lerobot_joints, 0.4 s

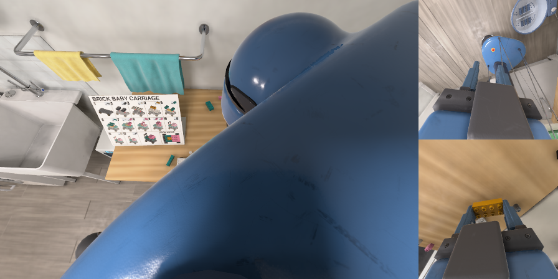R joints 84 4 101 0 -105 -74, 121 -590 49, 0 0 -100, -17 -98 1, 63. L joints 6 -26 135 0 -109 -6, 265 234 91, 0 0 -100, 0 -100 0, 40. Torso joints 831. Base. Head -53 66. Camera 65 -48 825, 24 -33 -91, -80 -60 0
{"right_j1.pos": 83.6, "right_j2.pos": 3.5, "right_j3.pos": 101.4, "right_j4.pos": -0.2, "right_j5.pos": -104.6, "right_j6.pos": -73.7, "right_grip.pos": 67, "left_j1.pos": 5.6, "left_j2.pos": -26.2, "left_j3.pos": 135.3, "left_j4.pos": 0.0, "left_j5.pos": -109.1, "left_j6.pos": -5.5, "left_grip.pos": 43, "t1.pos": 830.8, "forward.pos": 0.0, "left.pos": 0.0, "turn_left.pos": 0.0, "pan.pos": -53.3, "tilt.pos": 65.9}

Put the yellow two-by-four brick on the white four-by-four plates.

{"right_j1.pos": 71.1, "right_j2.pos": -2.3, "right_j3.pos": 110.7, "right_j4.pos": 0.0, "right_j5.pos": -108.4, "right_j6.pos": -55.8, "right_grip.pos": 56, "left_j1.pos": 5.7, "left_j2.pos": -26.2, "left_j3.pos": 135.3, "left_j4.pos": 0.0, "left_j5.pos": -109.1, "left_j6.pos": -5.6, "left_grip.pos": 43, "t1.pos": 830.8, "forward.pos": -0.1, "left.pos": -0.2, "turn_left.pos": 0.0, "pan.pos": -53.3, "tilt.pos": 65.9}
